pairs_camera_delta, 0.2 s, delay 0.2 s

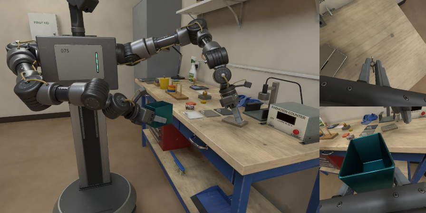R -11 47 810, 68 23 70, 66 24 -72, 70. L 348 58 842, 38 92 5, -48 24 -84, 13. Camera 370, 1 -95 -30

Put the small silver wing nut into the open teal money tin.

R: position x=+0 y=+0 z=-1 rotation rx=+0.1 ry=+0.0 rz=-0.1 grip=-10 | L: position x=-78 y=-58 z=-21 rotation rx=-0.2 ry=-16.4 rz=+2.7 grip=-13
